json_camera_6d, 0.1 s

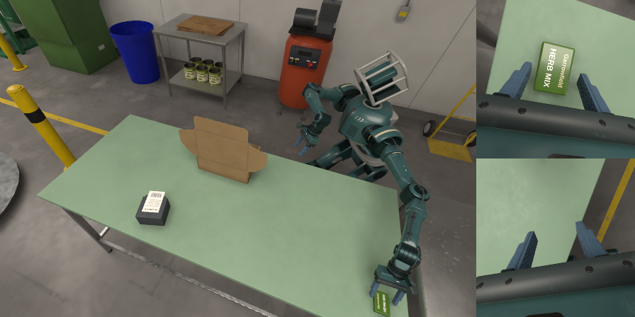R 325 -50 1260, -39 67 64, -16 -73 66, 61. L 552 529 894, -18 93 33, -95 -25 20, 72. Base. Camera 1857, 2 -68 -74
{"right": {"position": [0.325, -0.050, 1.260], "rotation": [-0.907, -0.153, -0.393, -0.164, -0.731, 0.662], "gripper": 0.061}, "left": {"position": [0.552, 0.529, 0.894], "rotation": [-0.268, 0.275, -0.923, -0.946, -0.255, 0.199], "gripper": 0.072}, "base": [0.000, 0.000, 0.000]}

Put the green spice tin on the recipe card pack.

{"right": {"position": [0.325, -0.050, 1.260], "rotation": [-0.907, -0.152, -0.393, -0.164, -0.731, 0.662], "gripper": 0.061}, "left": {"position": [0.551, 0.534, 0.896], "rotation": [-0.269, 0.275, -0.923, -0.946, -0.255, 0.200], "gripper": 0.072}, "base": [0.000, 0.000, 0.000]}
